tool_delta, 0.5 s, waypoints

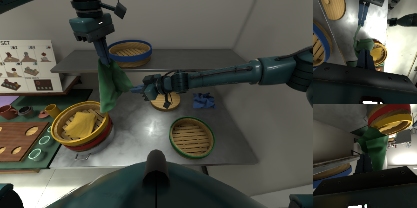R -95 315 392, -85 41 34, -35 5 -94, 2. L -173 177 383, 0 100 1, -34 1 -94, 3. Base. Head 0 46. Camera 611, 0 72 70, 100 0 0

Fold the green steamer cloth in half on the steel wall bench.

R508506474494520494498 L500513517500500539501 B500500500 E501500
